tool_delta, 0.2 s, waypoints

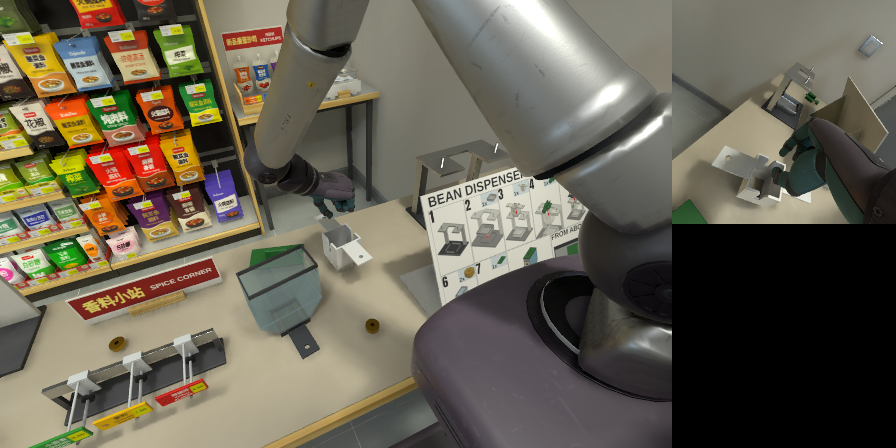R -25 431 575, 5 98 18, 90 -13 43, 8, tips 16 30 123, 16 63 125, 6 43 73, -10 40 65, -21 39 59. Base. Camera 1419, -4 63 77, 100 6 0

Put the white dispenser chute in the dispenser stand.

R506459507489486499499t499502500i500497499m500500500r500501500l500500501 B500500500
